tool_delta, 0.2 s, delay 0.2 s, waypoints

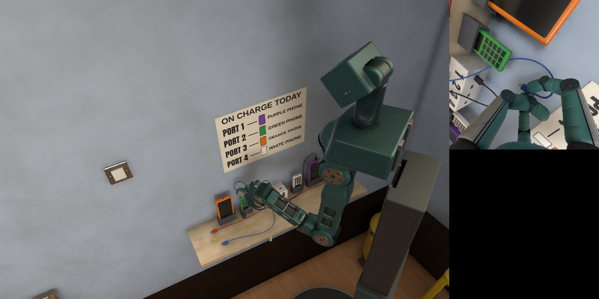R -37 1108 1001, -36 41 84, -20 -91 35, 23, tips 0 30 106, 12 7 137, -13 8 137. Base. Camera 1285, -8 65 76, 99 12 0

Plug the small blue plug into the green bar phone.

R511473526500500504484i490494493m510494493
